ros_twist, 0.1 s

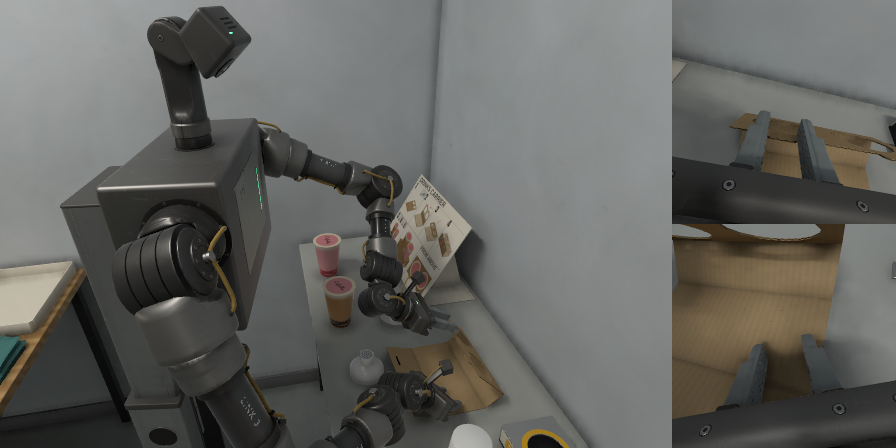R 531 -33 17, 63 42 -65, 56 -83 0, 36. L 555 110 124, 87 13 -47, 15 -99 1, 29. Base. Camera 290 -719 863, -1 88 -47, 100 -1 -4

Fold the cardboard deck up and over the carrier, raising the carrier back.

right_twist: {linear: {x: 0.000, y: 0.000, z: 0.000}, angular: {x: 0.00, y: 0.00, z: 0.00}}
right_gripper: {position: 0.036}
left_twist: {linear: {x: 0.000, y: 0.000, z: 0.000}, angular: {x: 0.00, y: 0.00, z: 0.00}}
left_gripper: {position: 0.044}
cmd_vel: {linear: {x: 0.000, y: 0.000}, angular: {z: 0.00}}
